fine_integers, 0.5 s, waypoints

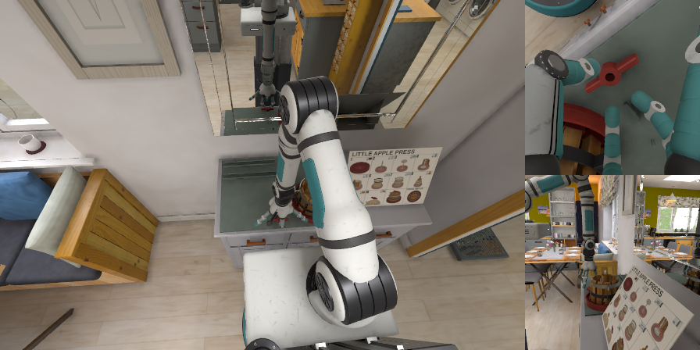R 412 64 66, -1 0 -100, 100 -1 -1, 47, tips 0 -34 147, 110 -36 132, 18 24 147, -18 24 147, -113 -37 129. Base. Camera 14 181 1017, 55 -5 -83, -9 -100 0
41227,6407,6616,-22340,-22038,126,4732,0,-3446,14697,11015,-3596,13164,1802,2426,14702,-1790,2445,14687,-11267,-3680,12911,0,0,0

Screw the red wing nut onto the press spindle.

41124,6354,5905,-22397,-22026,78,2993,0,-2548,14485,11237,-3680,12928,1365,1847,14496,-1353,1839,14483,-11160,-3593,13070,-8,9,0
